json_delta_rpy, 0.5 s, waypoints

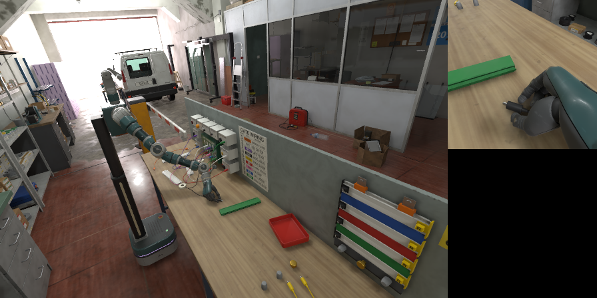R 423 -740 875, 39 -44 -81, -77 -64 -3, 9, tips 15 29 124, 16 64 125, 6 44 74, -10 40 66, -22 39 59. Base. Camera -18 -1767 1763, 41 80 -44, 86 -50 -11

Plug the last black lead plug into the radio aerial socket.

{"arm": {"position": {"x": -0.5, "y": 0.4, "z": -2.1}, "rotation": {"roll": 0.1, "pitch": 0.1, "yaw": 0.0}, "grip": 0.01, "thumb": {"thumb_x": 0.1, "thumb_y": 5.5, "thumb_z": -0.1}, "index": {"index_x": 0.2, "index_y": -5.8, "index_z": -0.1}, "middle": {"middle_x": -0.1, "middle_y": -0.1, "middle_z": 0.0}, "ring": {"ring_x": 0.0, "ring_y": 0.0, "ring_z": 0.2}, "little": {"little_x": 0.4, "little_y": 0.0, "little_z": -0.3}}, "base": {"forward": 0.0, "left": -0.1, "turn_left": 0.0}}
